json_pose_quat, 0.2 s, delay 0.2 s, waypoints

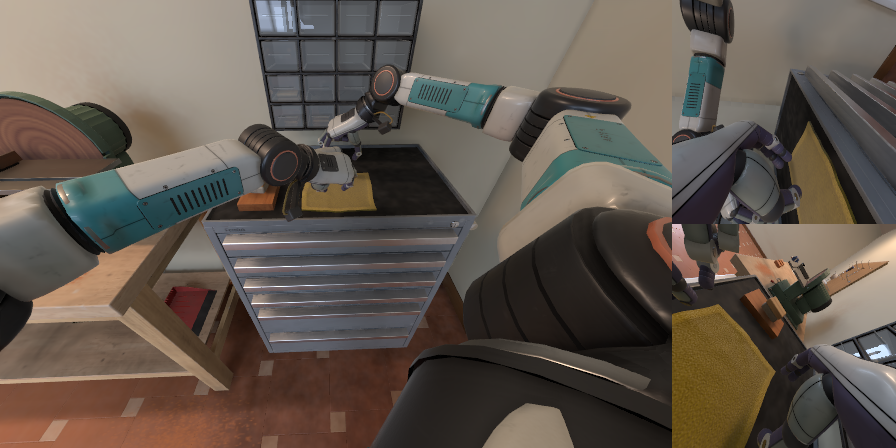R 524 -531 81, 24 -19 -95, 76 65 6, 74, tips 15 3 122, 24 92 122, 6 92 123, -9 31 78, -18 32 70. L 419 -395 79, 50 -45 -74, 56 82 -12, 32, tips 15 -25 122, 23 -71 123, 6 -71 123, -9 -31 78, -18 -32 70. Camera 104 -62 362, 51 -55 -66, -73 -68 0
{"right": {"position": [0.524, -0.531, 0.081], "rotation": [0.150, 0.418, 0.895, -0.038], "gripper": 0.074, "thumb": [0.015, 0.003, 0.122], "index": [0.024, 0.092, 0.122], "middle": [0.006, 0.092, 0.123], "ring": [-0.009, 0.031, 0.078], "little": [-0.018, 0.032, 0.070]}, "left": {"position": [0.419, -0.395, 0.079], "rotation": [0.323, 0.252, 0.898, -0.158], "gripper": 0.032, "thumb": [0.015, -0.025, 0.122], "index": [0.023, -0.071, 0.123], "middle": [0.006, -0.071, 0.123], "ring": [-0.009, -0.031, 0.078], "little": [-0.018, -0.032, 0.070]}}

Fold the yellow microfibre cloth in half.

{"right": {"position": [0.523, -0.533, 0.081], "rotation": [0.152, 0.409, 0.899, -0.042], "gripper": 0.075, "thumb": [0.015, 0.002, 0.122], "ring": [-0.009, 0.031, 0.077]}, "left": {"position": [0.418, -0.399, 0.078], "rotation": [0.324, 0.262, 0.896, -0.155], "thumb": [0.015, -0.024, 0.122], "index": [0.024, -0.072, 0.123], "ring": [-0.009, -0.031, 0.079]}}
